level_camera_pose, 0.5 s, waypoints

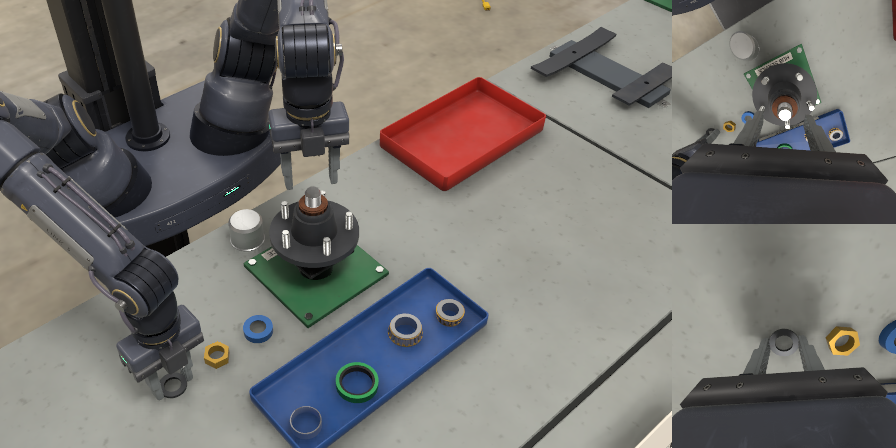R -256 981 654, 0 100 -1, 76 0 65, 41. L -45 780 888, 0 100 0, 98 0 18, 58. Base. Camera 994, -1 70 71, 100 1 0
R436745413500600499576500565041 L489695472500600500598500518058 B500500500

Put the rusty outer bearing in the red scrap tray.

R436745413501600499576500565054
